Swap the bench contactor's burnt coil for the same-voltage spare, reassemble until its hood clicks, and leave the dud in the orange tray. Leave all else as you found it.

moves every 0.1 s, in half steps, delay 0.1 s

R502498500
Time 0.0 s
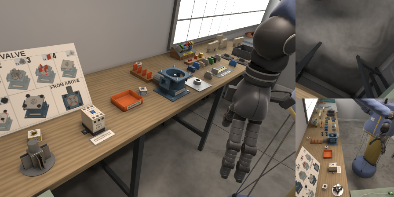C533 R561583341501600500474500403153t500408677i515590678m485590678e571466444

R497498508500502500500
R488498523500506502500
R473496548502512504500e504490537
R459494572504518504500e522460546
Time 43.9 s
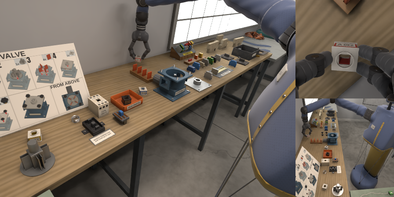C533 R497618573499600500401499510035t500470676i515528678m485528678e600503547

R436438431500490498500
R427462423500488500500
R428482417500488500500e429492469
R430492411500486500500e427494467
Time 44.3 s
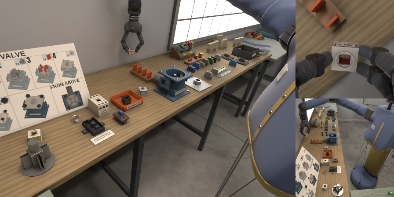C533 R484605560500600500400500503035t500470676i515528678m485528678e590496542

R437496403500484500500e433496467
R448496398500482500500e443498470
R456496395500482500500e450498473
R464494392500482502500e456498476
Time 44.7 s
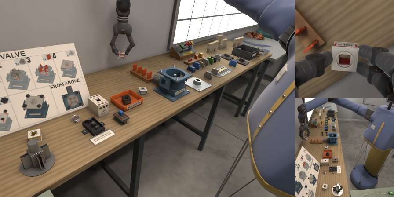C533 R471605541500600500400500492035t500470676i515528678m485528678e577493536

R471494387498482502500e460498476
R479496385498482500500e462498476
R485496386500482500500e462498476
R491496385500482500500e466500479
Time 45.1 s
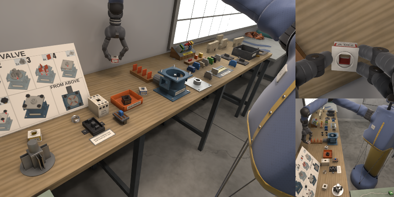C533 R464605518500600500402500479035t500470676i515528678m485528678e569491530

R495496385498480500500e466498477
R497496385498480500500e466494475
R497496383498480500500e463496472
R497496385500482500500e461498470
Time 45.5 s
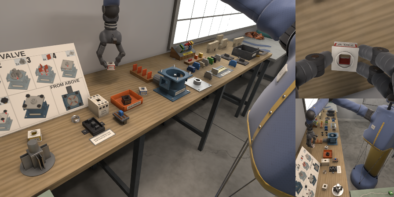C533 R462605494500600500406500465035t500470676i515528678m485528678e562489525

R497498383500482500500e455500465
R497498385498482500500e455500463
R497496385498482500500e456498461
R499496385498482500500e452500457
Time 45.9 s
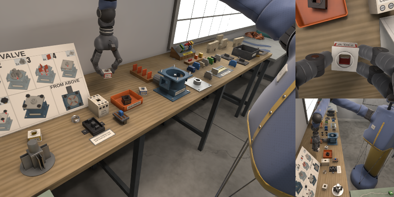C533 R461605470500600501412500453035t500470676i515528678m485528678e554487518

R497496385498482500500e452500455
R497500385500482500500e449504451
R497504383500484500500e447504447
R497508383498484500500e447506445
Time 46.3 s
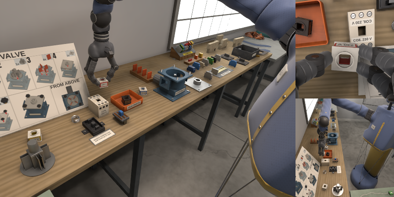C533 R460605447500600500419500442035t500470676i515528678m485528678e543486508

R497512385498486500500e447510443
R497522391500488500500e447520443
R498536395500488500500e446528440
R499550411498490500500e453536449
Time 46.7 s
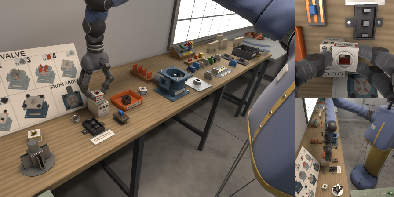C533 R459608423500600500425500433035t500470676i515528678m485528678e532487495

R498558436498494502500
R500554462
R502538484
R503522494
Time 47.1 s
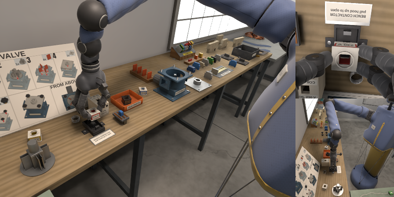C533 R459620409500600500429500430035t500470676i515528678m485528678e524495486

hold
hold
hold
R500506496500496500500
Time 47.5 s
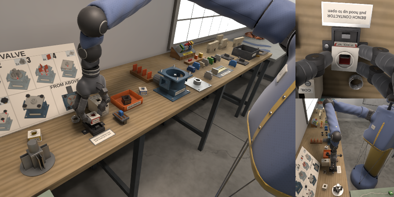C533 R459623409500600500429499430035t500470676i515528678m485528678e523497486

R498514498
R500520498
R500522498502498500500
R502522498
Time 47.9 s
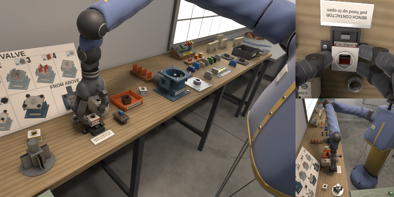C533 R458626409500600499430499429035t500470676i515528678m485528678e522499486

R500518498
R500512498e496508498
R500508498
hold
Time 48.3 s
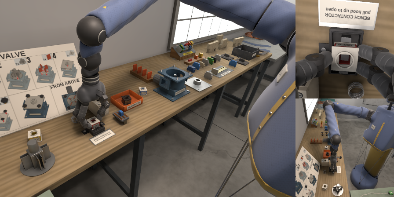C533 R458631409500600500431500428035t500470676i515528678m485528678e521502485

hold
R502498498
hold
Rt500511497i500491498m500491498
R502500498t500504499i500497499m500497499
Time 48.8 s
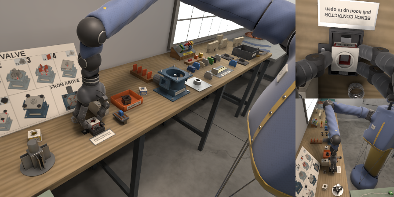C533 R458631409500600500430500428035t500470676i515528678m485528678e521501485

Rt500499500i500501500m500501500
Rt500498500i500502500m500502500
Rt500497500i500503500m500503500
Rt500496500i500504500m500504500
Rt500493500i500508500m500507500
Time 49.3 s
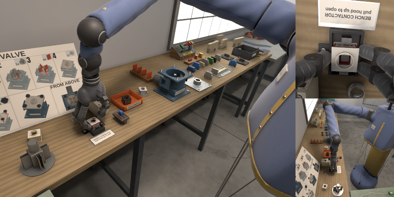C533 R458631409500600500430500428041t500468676i515530678m485531678e521502485

Rt500495500i500508500
Ri500504500
Rt500499500
R500490498t500498500i500501500m500502500
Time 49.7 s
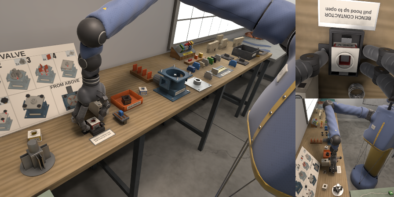C533 R458632409500600500430500428053t500462676i515538678m485537678e521502485

R500474498m500501500
R494456501t500499500
R479442508
R454448522500502500500e501474490
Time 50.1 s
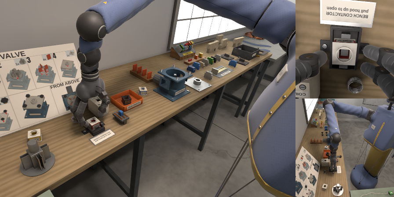C533 R457625409499600500431500428055t500461676i515538678m485538678e522499486

R426470535e492490481
R416496540500502500500e482510474
R426522535500502500500e480524476
R449534523
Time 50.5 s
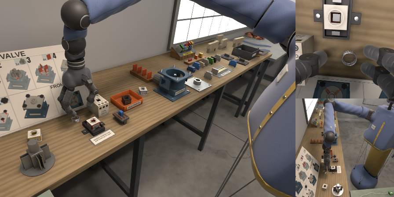C533 R442621417500600500429500429055t500461676i515538678m485538678e521496483

R477534512
R496522502
hold
hold
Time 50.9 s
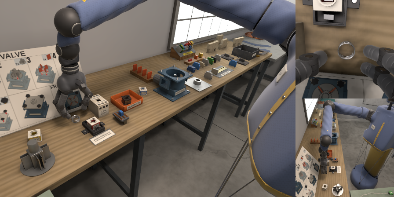C533 R437628419500600499429500429055t500461676i515538678m485538678e519501480

hold
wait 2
R500500496
hold
hold
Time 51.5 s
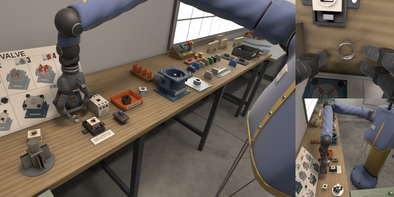C533 R437628419500600500429500429055t500461676i515538678m485538678e518501480

hold
R500516496t500505500i500495500m500495500
R500534496
R500542496t500505500i500495500m500495500
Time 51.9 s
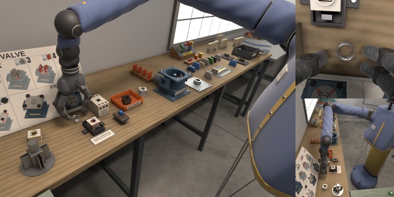C533 R437630419500600500429500429051t500463677i515537678m485536678e518502480

R500536498t500501500i500499500m500499500
R500520498t500506499i500496499m500495499
R502504498t500503500i500498500m500498500
Rt500508498i500494499m500494499
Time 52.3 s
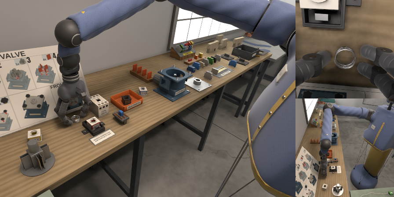C533 R437637419500600500429500429042t500468676i515532678m485531678e517507480

Rt500498501i500500501m500501501
Rt500502501i500497501m500497501
Rt500502501i500496500m500496500
Rt500504500i500495500m500495500
Rt500505500i500495500m500494500
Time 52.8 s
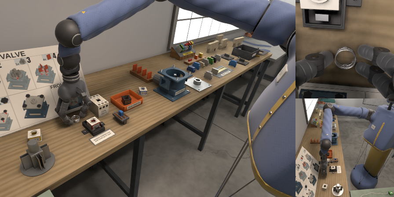C533 R437636419500600500429500429036t500471677i515529678m485528678e517507480

Rt500505500i500495500m500495500
Rt500505500i500495500m500495500
Rt500499500i500495500m500500499
Rt500503499i500499499m500497499
